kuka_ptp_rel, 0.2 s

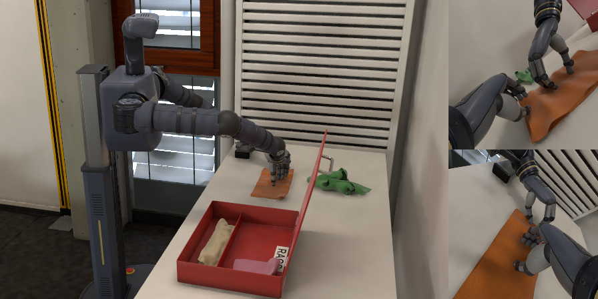R joints 89 3 -126 60 -36 28 127, 583 87 816, 0 2 -100, 20 98 2, 43, tips 15 18 124, 21 76 125, 3 76 126, -13 78 122, -28 79 109. L joints 38 52 -64 91 -20 -2 82, 615 191 825, 48 -35 -81, -69 42 -59, 18, tips 15 -30 125, 21 -63 125, 4 -63 125, -12 -64 121, -28 -66 109. Torso joints 684. Base. Camera 481 -1882 1747, -5 92 -38, 100 6 0

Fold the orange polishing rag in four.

R: PTP_REL {A1 -0.12, A2 -0.18, A3 1.16, A4 -0.10, A5 -4.45, A6 1.19, A7 3.66}
R: GRIP(44.9)
L: PTP_REL {A1 0.46, A2 0.24, A3 -0.44, A4 0.30, A5 0.22, A6 -0.22, A7 0.14}
L: GRIP(22.3)
SET_torso({t1 -2.1})
